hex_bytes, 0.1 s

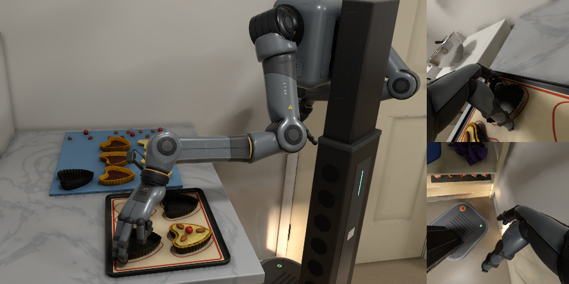R 365 650 1562, 37 84 -39, -75 52 41, 96, tips 17 -13 122, 29 106 123, 6 107 125, -18 107 121. L -153 588 821, 0 100 0, 40 0 92, 96, tips 17 14 122, 29 -106 123, 6 -107 125, -13 -41 67. Base. Camera 1432, 1 38 92, 100 -4 0

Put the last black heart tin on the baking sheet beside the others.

800800800800800800000800800800800800800800800800800800800813809789800800800000800800800800800800800800800800800800800800800
